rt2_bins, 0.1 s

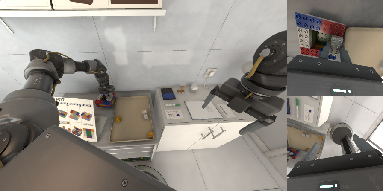R 381 -145 404, 0 0 -100, -51 -86 0, 110. L 518 515 80, 1 0 -100, 26 -97 0, 30. Base. Camera 124 31 685, 63 27 -73, 39 -92 0

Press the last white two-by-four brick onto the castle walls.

0 128 128 128 128 128 128 0 128 128 128 128 128 128 210 128 128 128
